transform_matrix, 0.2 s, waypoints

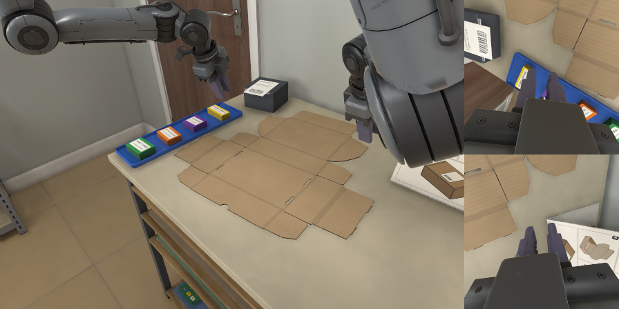R 473 -218 153, 34 0 -94, 94 -8 34, 20. L 472 212 152, 34 0 -94, -94 -8 -34, 20. Base. Camera -184 -432 560, 59 57 -57, 65 -76 -8
right matrix: 0.080 0.937 0.339 0.473 0.996 -0.085 -0.001 -0.218 0.027 0.338 -0.941 0.153; gripper: 0.020
left matrix: 0.080 -0.936 0.344 0.472 -0.996 -0.085 0.003 0.212 0.027 -0.343 -0.939 0.152; gripper: 0.020
base: 0.000 0.000 0.000

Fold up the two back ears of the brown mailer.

right matrix: 0.080 0.938 0.339 0.471 0.996 -0.085 0.001 -0.214 0.029 0.337 -0.941 0.152
left matrix: 0.081 -0.936 0.342 0.470 -0.996 -0.084 0.005 0.215 0.024 -0.341 -0.940 0.152
base: -0.001 0.002 -0.001
